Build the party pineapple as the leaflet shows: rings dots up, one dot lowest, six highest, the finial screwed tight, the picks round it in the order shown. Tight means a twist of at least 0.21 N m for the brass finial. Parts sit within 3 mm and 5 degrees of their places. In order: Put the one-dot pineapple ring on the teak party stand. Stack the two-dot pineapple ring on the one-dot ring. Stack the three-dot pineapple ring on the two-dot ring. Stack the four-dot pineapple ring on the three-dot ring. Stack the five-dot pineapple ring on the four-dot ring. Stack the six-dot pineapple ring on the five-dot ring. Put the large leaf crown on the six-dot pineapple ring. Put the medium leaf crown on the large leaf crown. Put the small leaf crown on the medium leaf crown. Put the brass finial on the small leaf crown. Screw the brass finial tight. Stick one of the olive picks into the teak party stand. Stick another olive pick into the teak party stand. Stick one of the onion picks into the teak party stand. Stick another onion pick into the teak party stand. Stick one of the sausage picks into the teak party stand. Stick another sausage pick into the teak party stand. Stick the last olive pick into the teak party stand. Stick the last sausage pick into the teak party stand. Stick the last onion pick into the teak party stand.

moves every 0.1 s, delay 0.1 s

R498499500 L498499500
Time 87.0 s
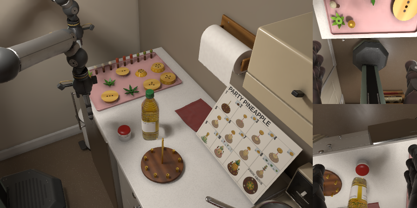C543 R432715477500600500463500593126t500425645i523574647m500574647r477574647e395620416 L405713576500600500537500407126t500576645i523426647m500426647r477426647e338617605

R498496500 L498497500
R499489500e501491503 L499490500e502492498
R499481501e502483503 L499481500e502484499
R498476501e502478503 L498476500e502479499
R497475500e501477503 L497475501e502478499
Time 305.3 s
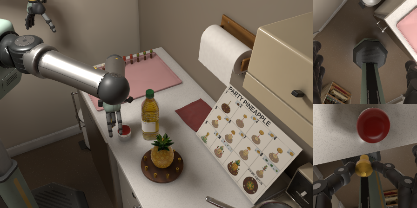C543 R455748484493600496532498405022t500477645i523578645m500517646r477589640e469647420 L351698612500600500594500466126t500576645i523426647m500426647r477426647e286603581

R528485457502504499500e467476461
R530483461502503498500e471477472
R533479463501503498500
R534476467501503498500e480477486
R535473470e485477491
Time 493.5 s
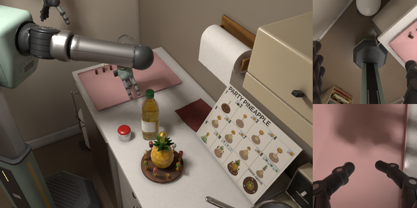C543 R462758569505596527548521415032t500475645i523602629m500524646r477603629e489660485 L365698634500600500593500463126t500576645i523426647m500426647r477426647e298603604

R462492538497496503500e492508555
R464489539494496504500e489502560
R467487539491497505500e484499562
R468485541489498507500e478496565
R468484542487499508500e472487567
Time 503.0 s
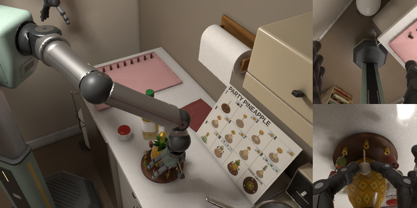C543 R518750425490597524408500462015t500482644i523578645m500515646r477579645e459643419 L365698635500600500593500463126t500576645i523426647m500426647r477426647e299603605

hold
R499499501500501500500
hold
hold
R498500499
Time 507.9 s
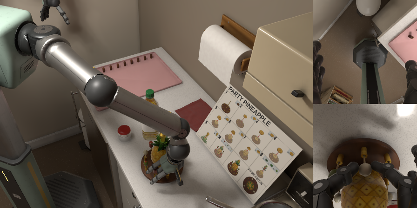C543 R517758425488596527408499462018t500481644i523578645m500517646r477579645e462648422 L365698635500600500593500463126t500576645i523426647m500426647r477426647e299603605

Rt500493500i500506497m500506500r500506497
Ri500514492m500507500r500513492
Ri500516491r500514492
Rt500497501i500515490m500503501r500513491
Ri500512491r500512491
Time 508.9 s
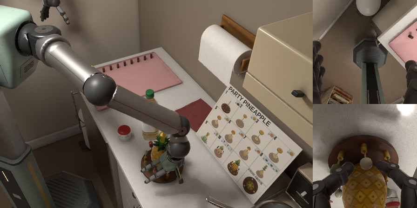C543 R517754425488596527408499462033t500473645i523602629m500525647r477602630e460645421 L365698635500600500593500463126t500576645i523426647m500426647r477426647e299603605

R495462474500500500500
R493467464
R493470460i500501499
R494473463
R494479470e507496507
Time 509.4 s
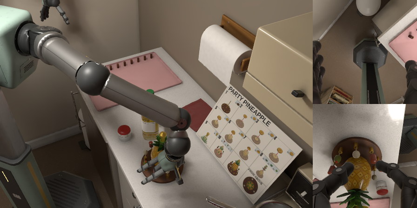C543 R515735410488596526407499462033t500473645i523602630m500525647r477602629e458634420 L364698635500600500593500463126t500576645i523426647m500426647r477426647e299603605

R495485478
R497491488
R498496495
hold
hold
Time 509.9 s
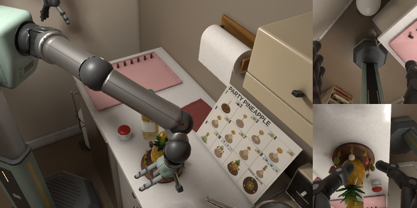C543 R513728400488596527408499462033t500473645i523601630m500525647r477602629e460632422 L365698635500600500593500463126t500576645i523426647m500426647r477426647e299603605

hold
hold
R498499500
R497500500
hold
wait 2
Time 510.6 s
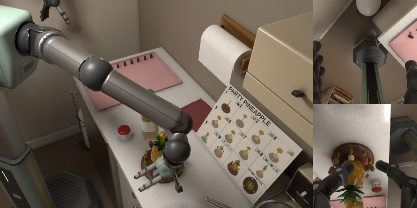C543 R513728400488596526408499462033t500473645i523601630m500525647r477602629e460632422 L365698635500600500593500463126t500576645i523426647m500426647r477426647e299603605

hold
hold
hold
hold
hold
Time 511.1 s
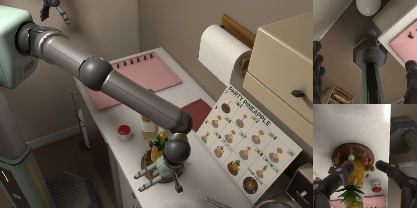C543 R513728400488596527408499462033t500473645i523601630m500525647r477602629e460632422 L365698635500600500593500463126t500576645i523426647m500426647r477426647e299603605

hold
hold
hold
hold
hold
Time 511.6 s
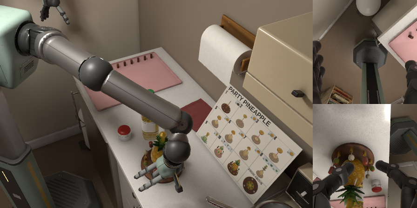C543 R513728400488596527408499462033t500473645i523601630m500525647r477602629e460632422 L365698635500600500593500463126t500576645i523426647m500426647r477426647e299603605

done
